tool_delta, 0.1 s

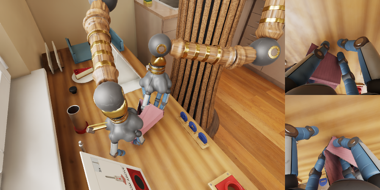R -67 595 374, 12 98 15, 54 -19 82, 73, tips 0 -60 179, 14 1 177, -1 33 190, -18 1 180. L 25 578 523, -9 98 -16, 51 19 84, 69, tips 0 31 181, 22 -3 188, -4 -58 178, -32 0 190. Base. Camera 646, -3 69 72, 100 4 0

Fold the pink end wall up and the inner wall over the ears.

R500500500501500500499t500500500i498500499m500500500r503500499 L500506513496500500499t500500500i507498502m499501500r501499500 B500500500
